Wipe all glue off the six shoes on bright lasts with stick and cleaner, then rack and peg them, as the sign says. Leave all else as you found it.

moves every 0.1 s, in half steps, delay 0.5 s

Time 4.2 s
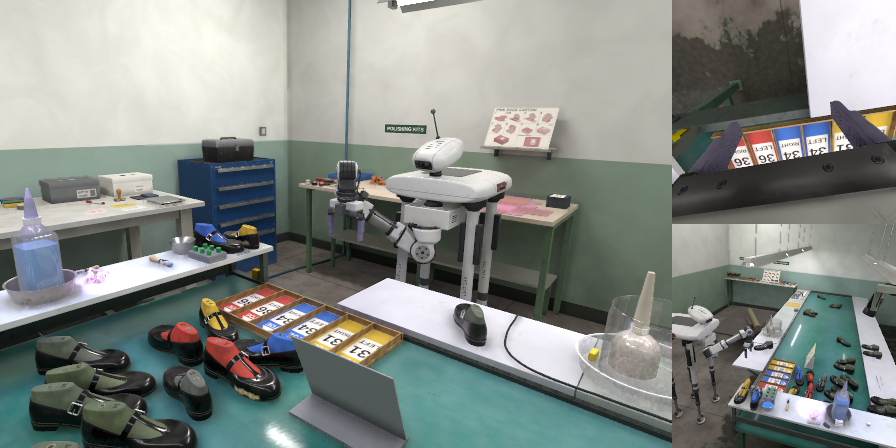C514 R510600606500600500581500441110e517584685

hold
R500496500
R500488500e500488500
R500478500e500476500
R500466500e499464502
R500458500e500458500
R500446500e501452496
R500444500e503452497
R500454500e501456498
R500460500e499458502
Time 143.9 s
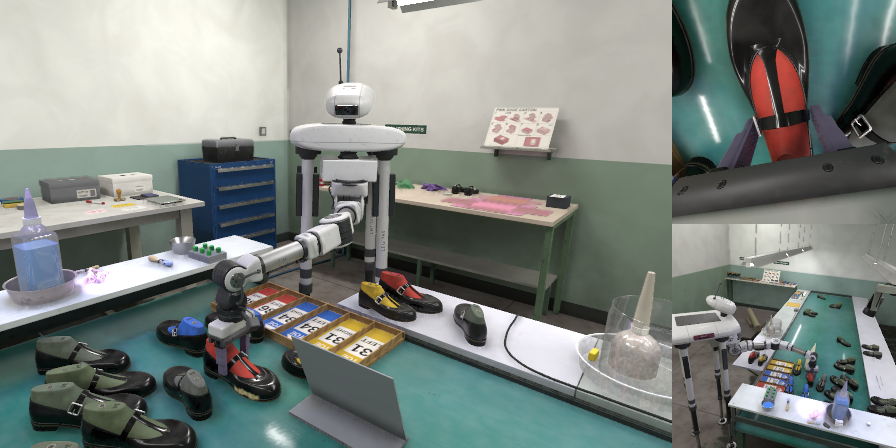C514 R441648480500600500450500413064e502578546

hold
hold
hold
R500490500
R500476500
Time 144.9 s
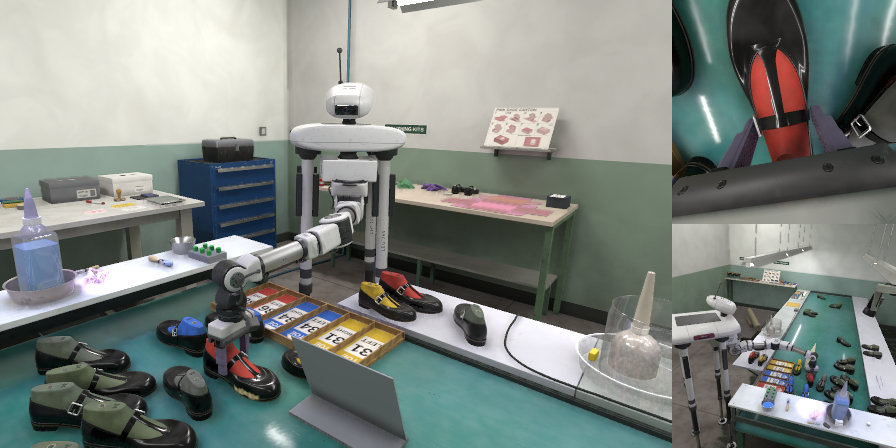C514 R441647480500600500450500413064e502578546

R562390528500504500500
R596434540500506500500
R615478552500508500500
R626510556501508498500
R626522556501508498500
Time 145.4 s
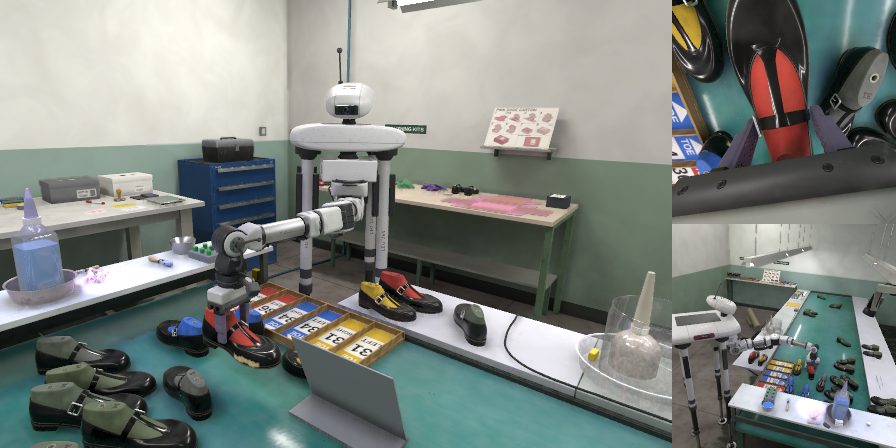C514 R442624480500600500450500413064e503568546

R628528552502508501500e631508543
R629530548502508501500
R632530541502508501500
R630530534500508500500
R632530528500508500500
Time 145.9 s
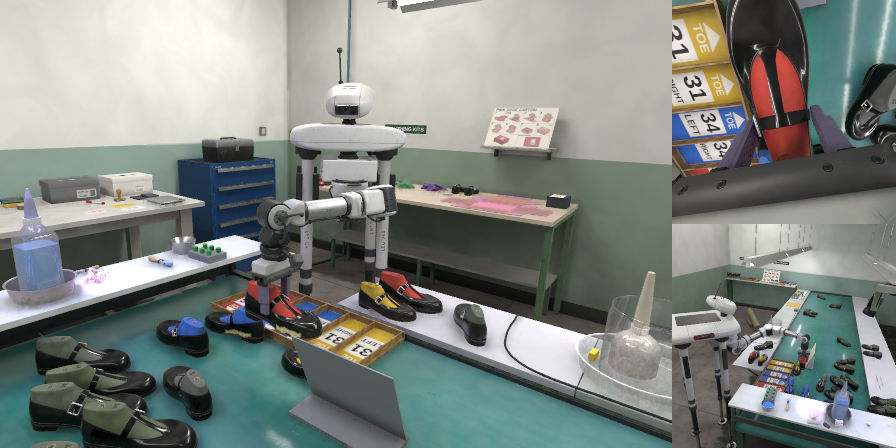C514 R468614491500600499445500417064e533556550

R635530523501508498500
R635528516501508498500
R634530512501508498500
R634530507500508500500
R635530504500508500500
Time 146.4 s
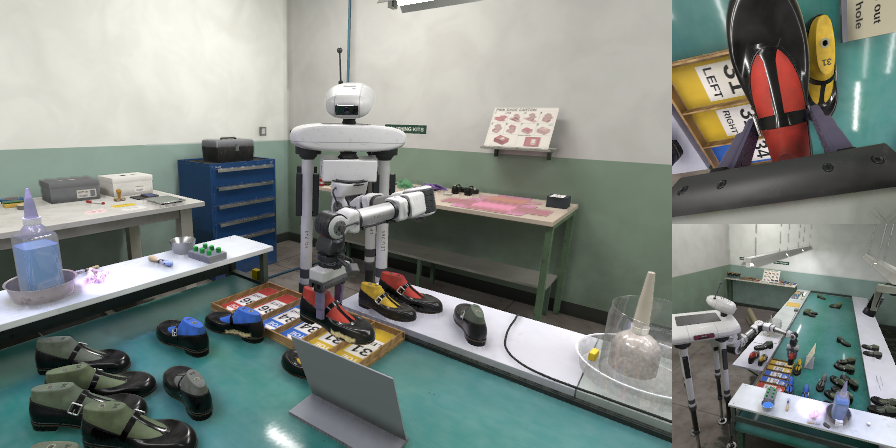C514 R501622502500600500439499421064e564558563

R632528500500506500500
R625526498501506498500
R604520496499506497500
R575514498
R539506500500502500500
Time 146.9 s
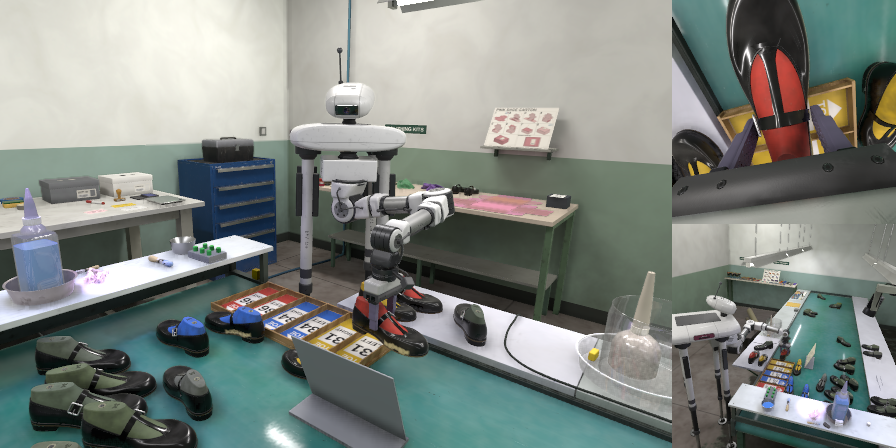C514 R536631504500600500433500426064e583563579

R513498500
hold
hold
hold
R504504506499500497500
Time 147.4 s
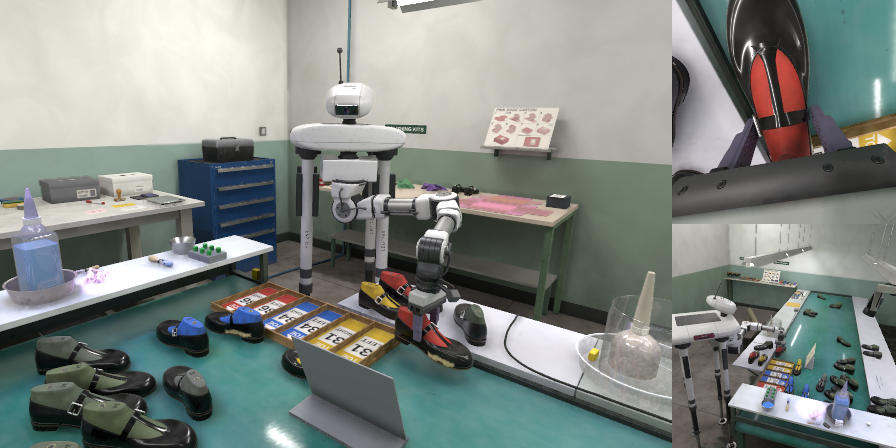C514 R563638504500600500430500429064e591567589

R510514512497500497500
R511524515
R509528510e509526510
R505530508e506524507
R504532506500500500510
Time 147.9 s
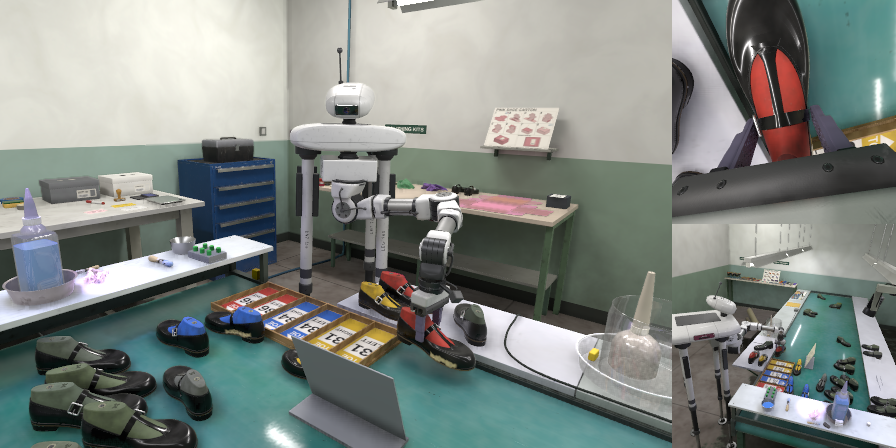C514 R563638503500600501429500429064e591568589

R502520505500500500509
hold
R500496500
hold
hold
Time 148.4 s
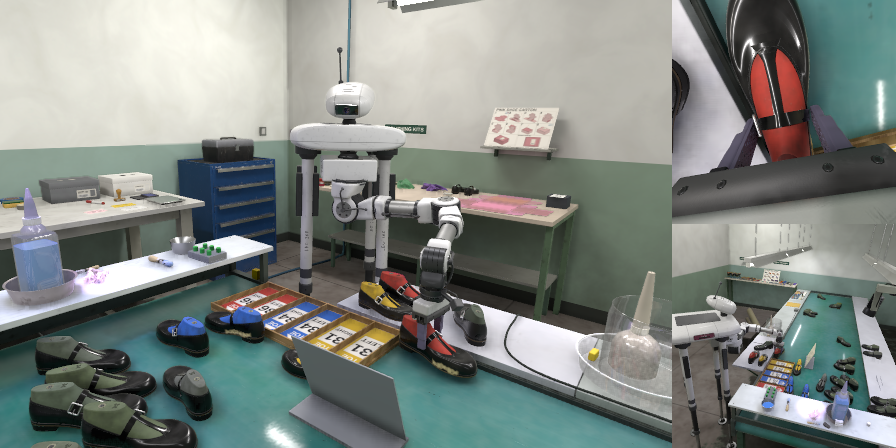C514 R565645506501600499429500429064e593572592

hold
hold
R500466500
R496430500
R475406510
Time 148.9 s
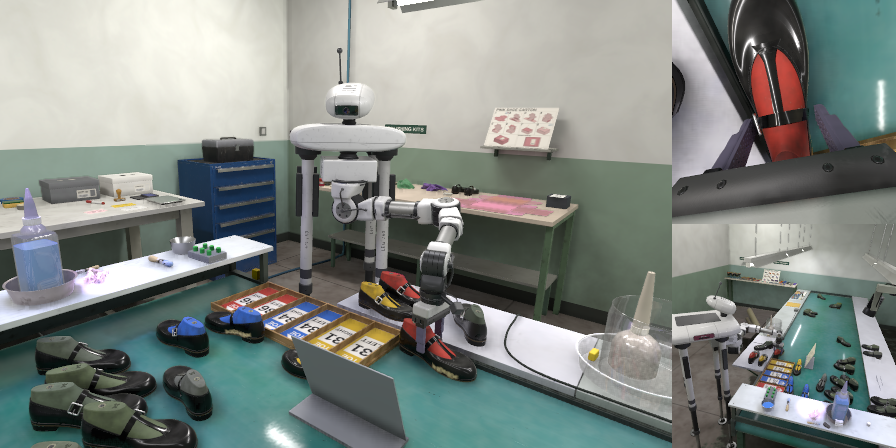C514 R566647507501600499429500429073e593573592

R446408518500498500469
R414428530
R390452538498496499500
R375472543
R373482542498496499500
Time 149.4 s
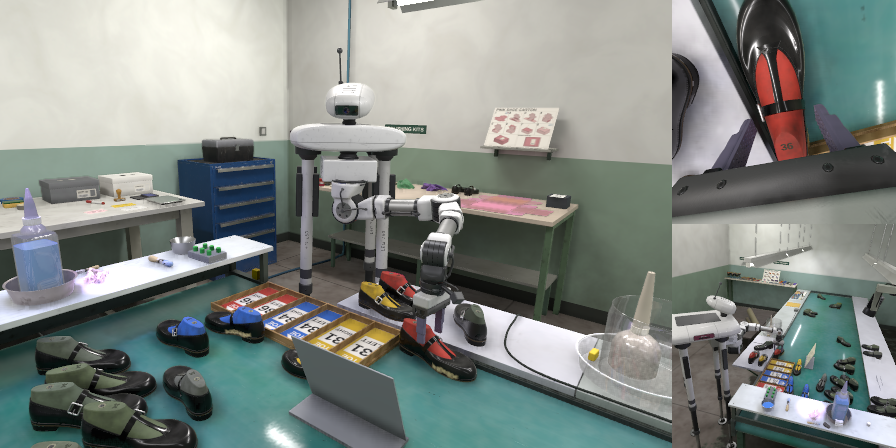C514 R565638507501600499429500429073e593569592

R373486542
R373486542501496498500
R371484543
R372484544498496499500e454482446
R373484542
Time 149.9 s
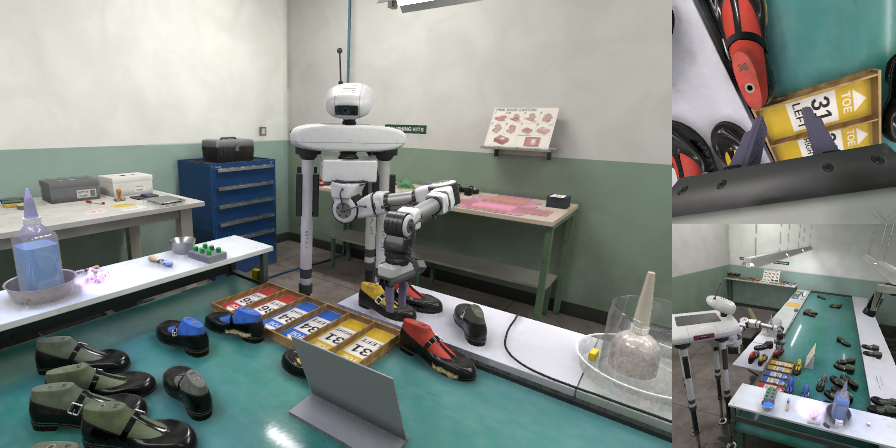C514 R543624515502600498431500428046e591558592

R373484542498496499500
R372484544e432502432
R372484544498498499500e425516427
R373486542500496500500
R373484542498496499500
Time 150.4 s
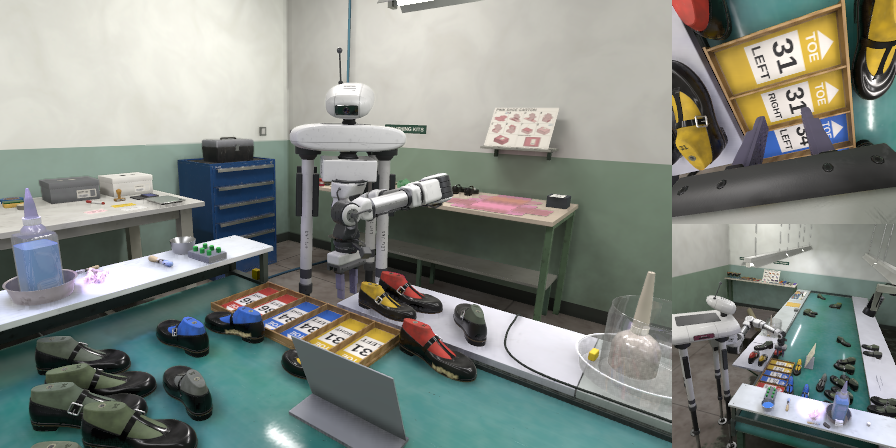C514 R507619528504600497433500425042e581551581

R373484542498496499500
R375484543e387502447
R375486543501498498500e383522448
R373486542498496499500e377516458
R372484544498496499500
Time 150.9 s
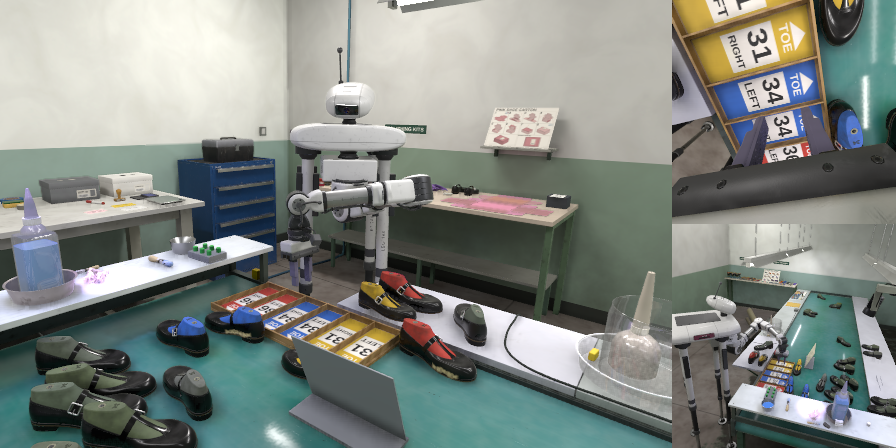C514 R474615539505600496436500423042e562550564

R372482544498496499500
R373484542
R373484542498498499500
R375484543498496499500
R375484543498496499500
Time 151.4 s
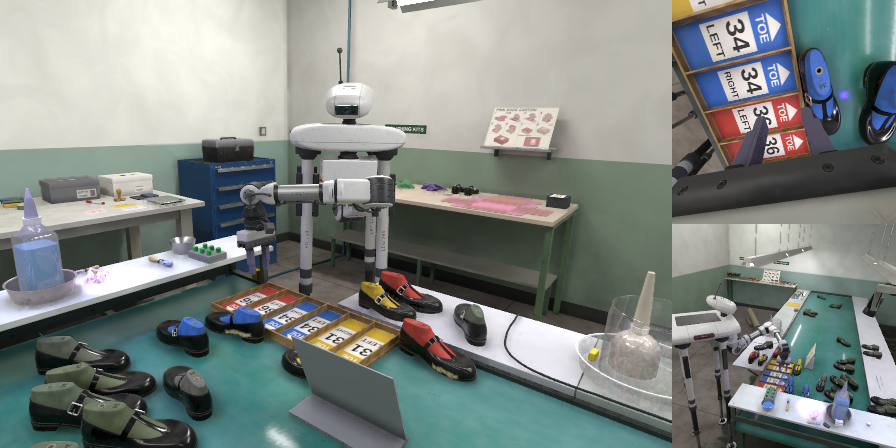C514 R442611551507600494438500421042e532550551

R373484542498496499500
R373484542
R372484544498498499500
R373484542498498499500
R376484541498496499500
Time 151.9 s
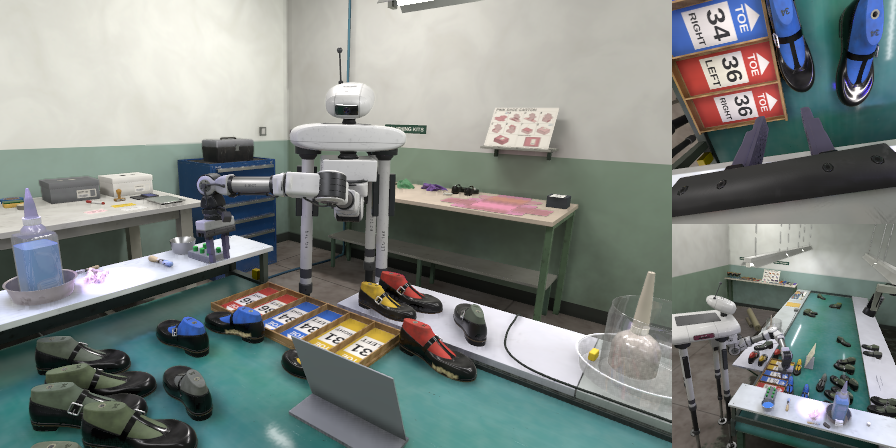C514 R409607563509599494441500420042e497547552

R381486539
R403488532497498501500
R430492523
R463496507
R487500501
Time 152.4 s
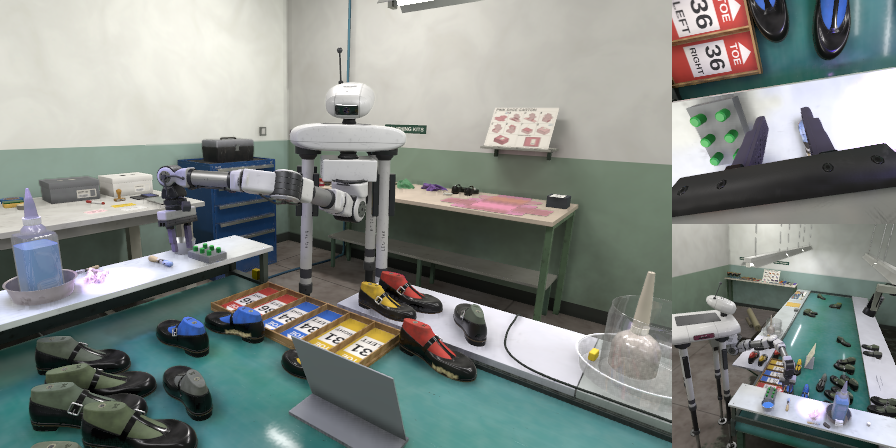C514 R377603574511599493443501418042e464549567

hold
hold
R501520498500498500500
R499544497
R497562497500496500500
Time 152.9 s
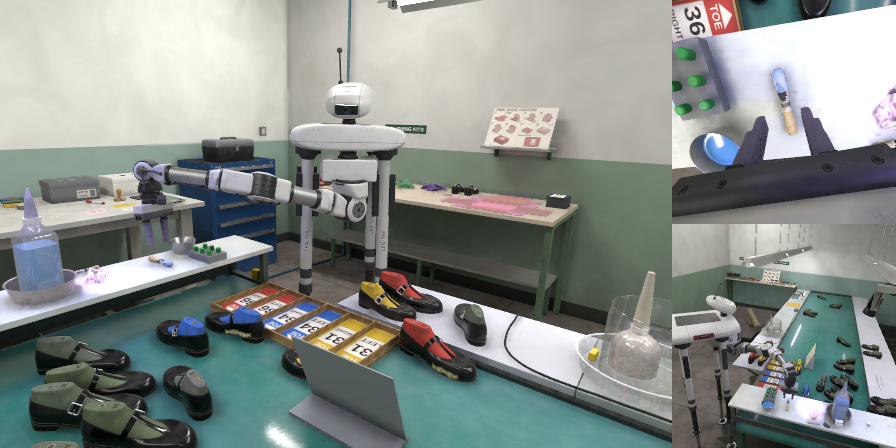C514 R358601581511599492444500417042e442554587

R498566499
R500560500
R501548498
R499528497
R500510500
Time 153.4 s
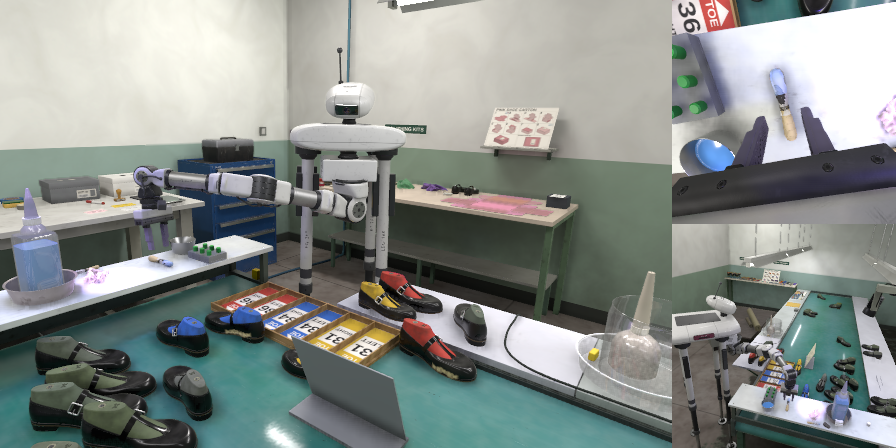C514 R358606581511599492445500417042e442556586

hold
R499500502500500500460
R500500500500500500460
R500500500500500500460
hold
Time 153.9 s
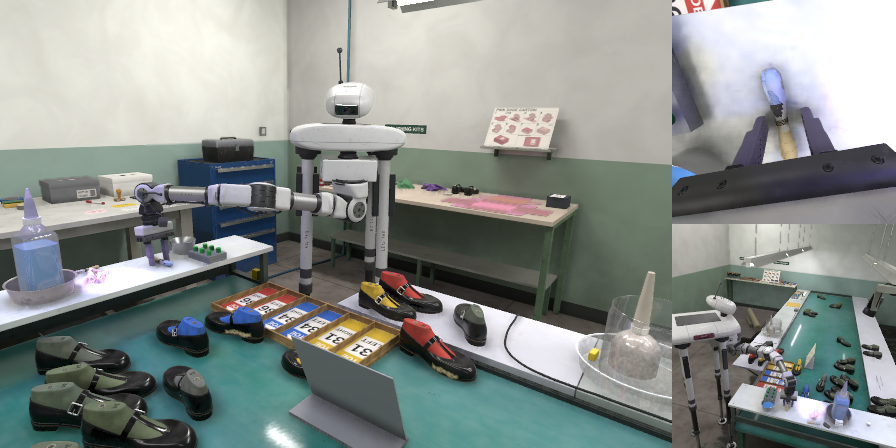C514 R358618580511599492446500416042e442561584

R500500500500500500469
hold
hold
hold
hold
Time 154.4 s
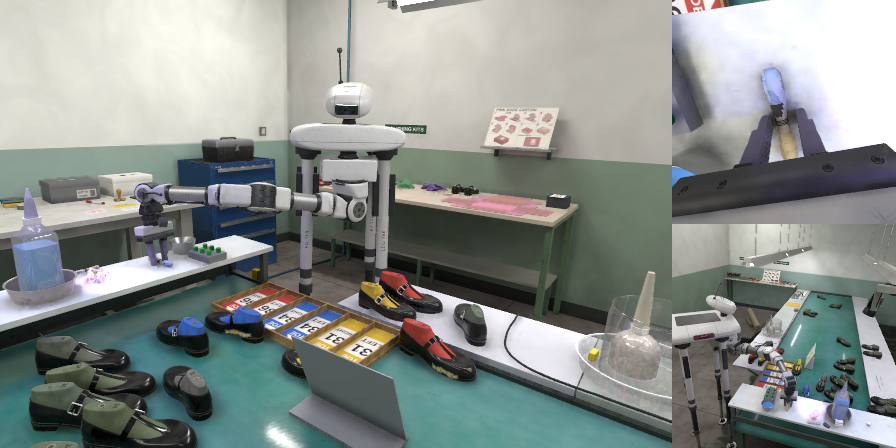C514 R358618580511599492446500416023e442562584

hold
R500488500
R499474502
R500452513502504505500
R502438529508512512500
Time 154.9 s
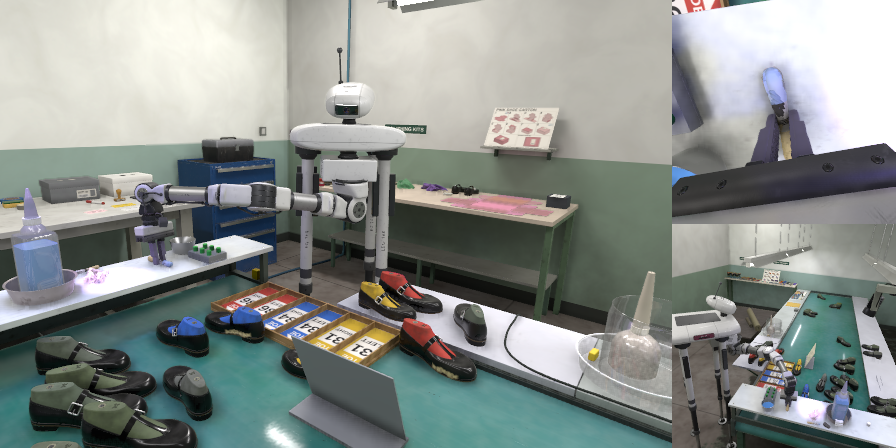C514 R358618581511599492446500416014e442562584

R503432565524528528500
R507438605538542542500
R512448633552550549500
R515458642558554550500
R515466621554546539500
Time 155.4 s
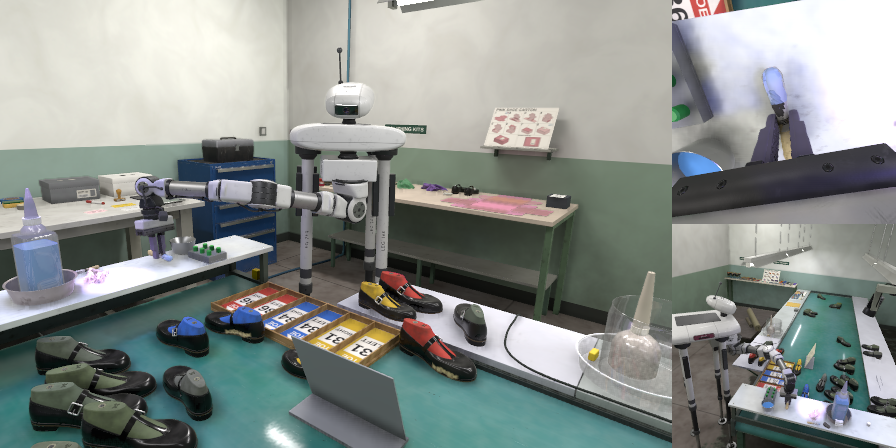C514 R358612582509599493444499417014e442559584

R512474592543534527500
R506484551527520514500
R503496520
hold
hold
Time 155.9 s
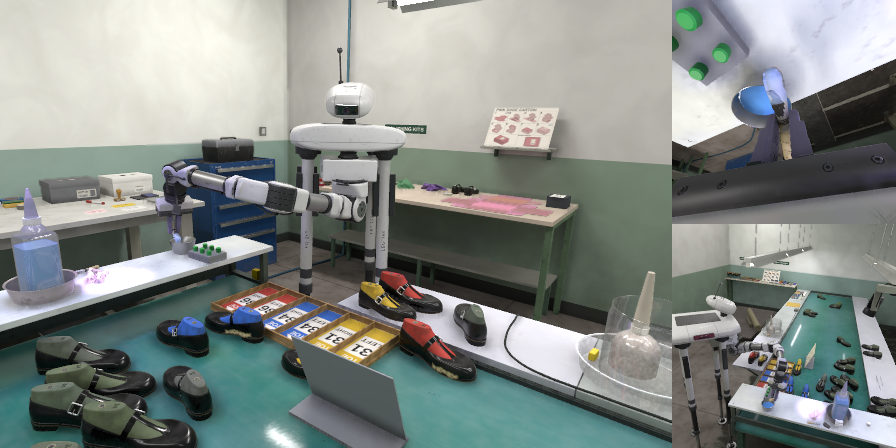C514 R361598611478591534417500445014e459558567

hold
hold
hold
R499502502
hold
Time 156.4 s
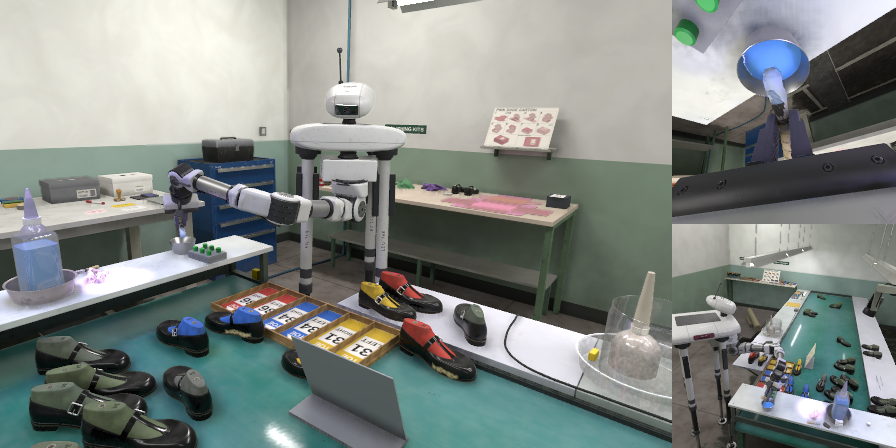C514 R362595620475583551411500455014e461566563

hold
hold
R499516502
R500534504
R501546503
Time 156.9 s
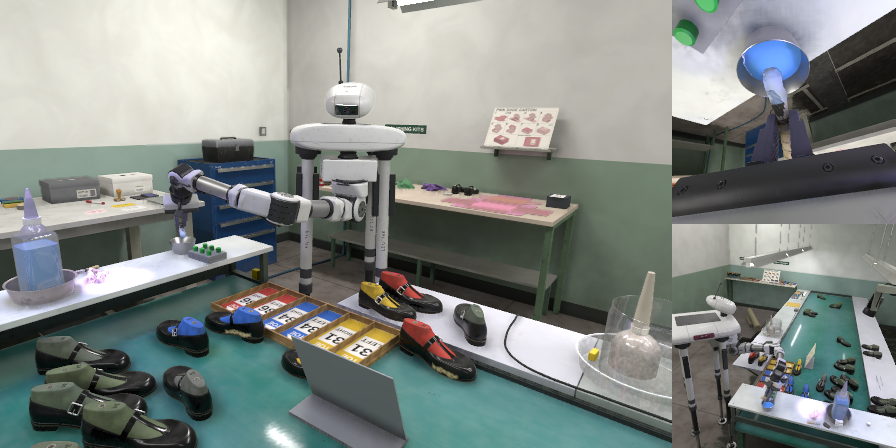C514 R362595620475583551411501455014e461566563

R500546500
R500544500
R500536500
R500522500
hold
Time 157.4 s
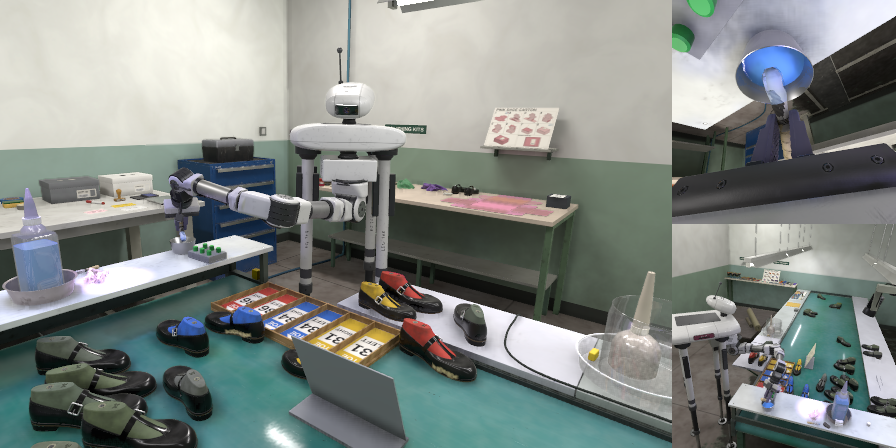C514 R362600621475583550411501455014e461568563

hold
hold
R500488500
R500472500
R500446500
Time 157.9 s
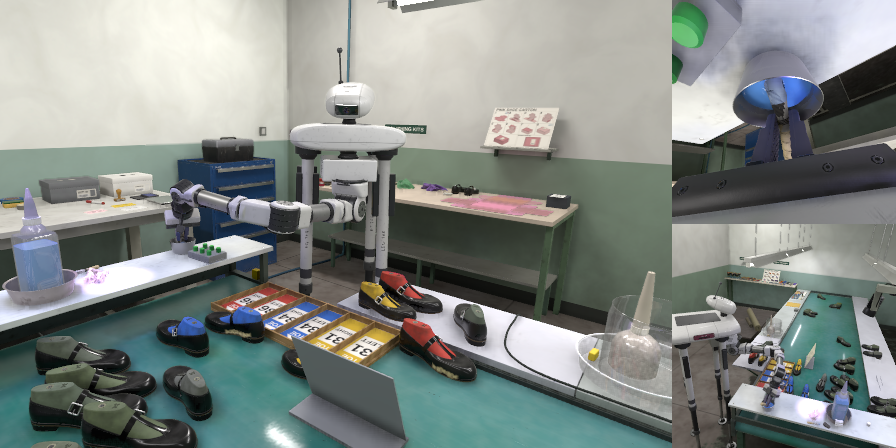C514 R362608621475583550411500455014e462572562

R504428495
R527420480498500499500
R557428462494498498500
R586462441493496495500e577480459
R602498427493494495500e598500449
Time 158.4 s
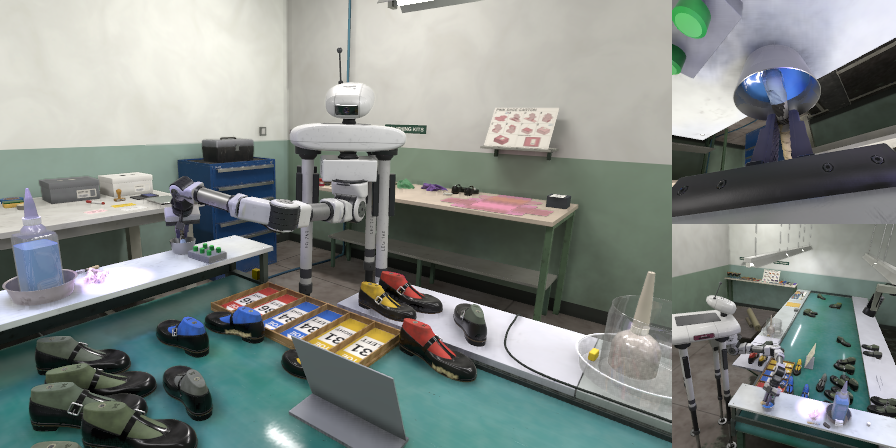C514 R362606621475583551411501455014e462571562

R608522423493494495500e606510450
R610530422491494495500e612512457
R612534424492494493500
R612534423492494493500
R610532424492494493500
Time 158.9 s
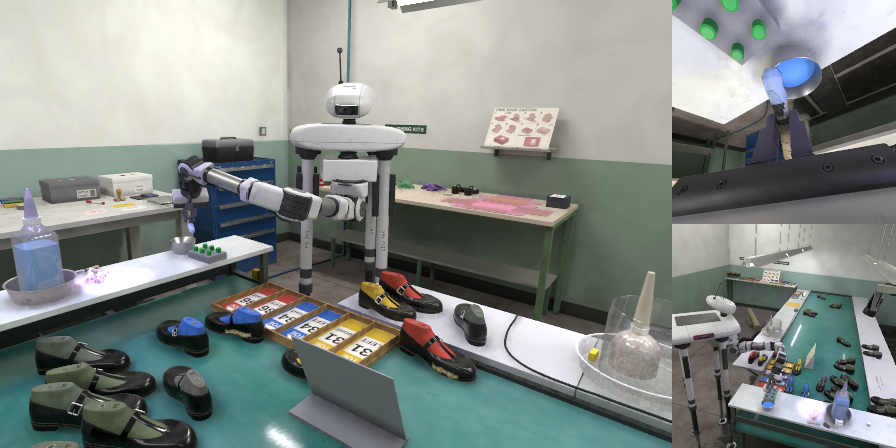C514 R375589612475585547412500453014e470562558

R610532424491494495500
R610534424492494493500
R610532422492494493500e609520505
R610532424492494493500
R610532424491494495500
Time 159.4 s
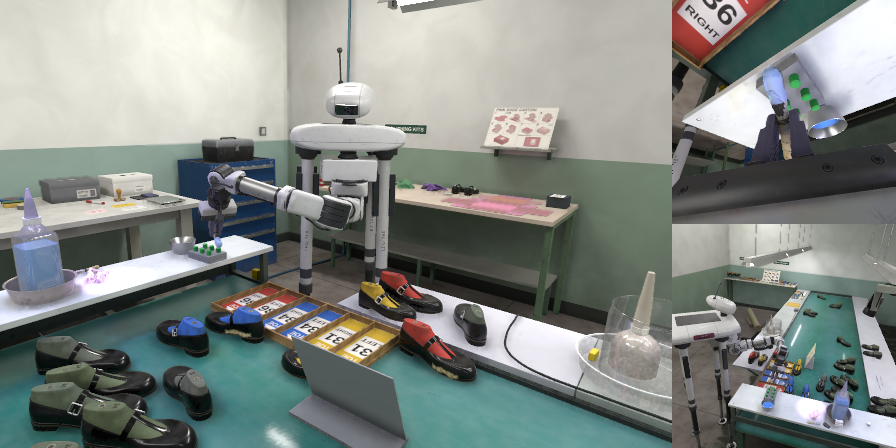C514 R403597591476589539415500448014e500565547

R610530424492494493500
R610530424492494493500
R610532424492494493500e594520535
R610532424492494493500
R610530424492494493500
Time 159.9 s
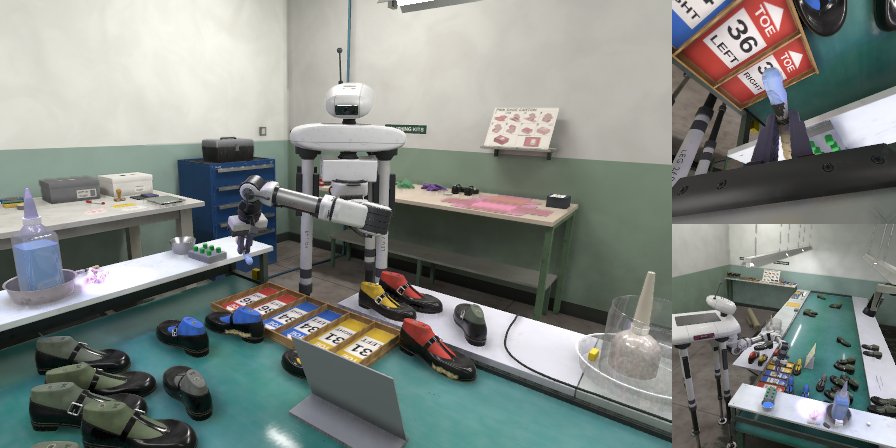C514 R431605571479593531418500443014e529569547

R610530424492494493500
R610530424492492493500
R610530424492494493500
R610530424492494493500e553514541
R610530424492494493500e545514538
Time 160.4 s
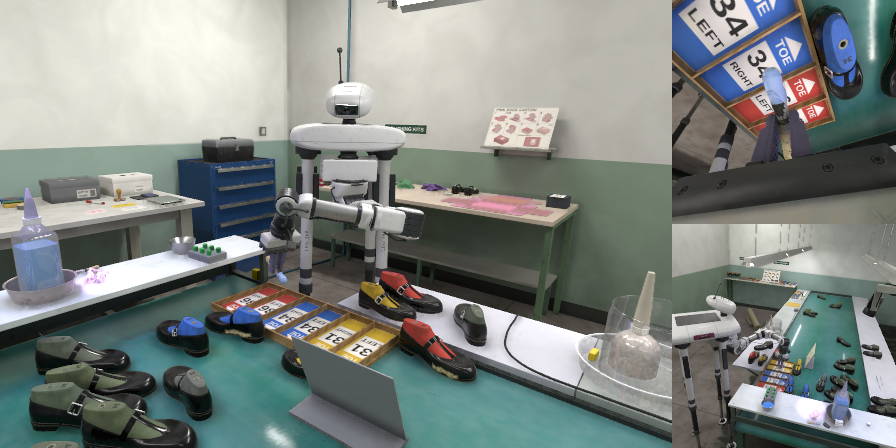C514 R459613551482596523421500439014e555573555

R610530424492492493500
R610530424492494493500
R610530424492494493500
R610530424492494493500
R610530424492492493500
